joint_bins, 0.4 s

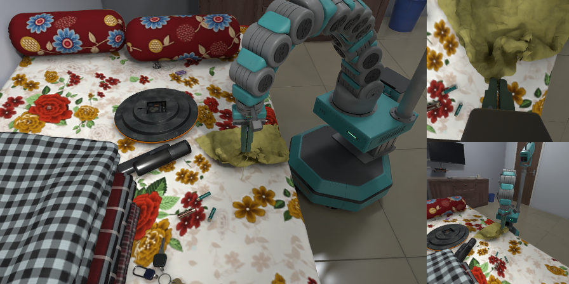R joints 10 13 -14 11 22 32 128, 647 126 119, -1 0 -100, -88 47 0, 2. Torso joints 211. Camera 1035 641 771, -34 -62 -70, -87 49 -1

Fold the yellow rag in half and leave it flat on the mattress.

128 128 128 128 128 128 128 0 128
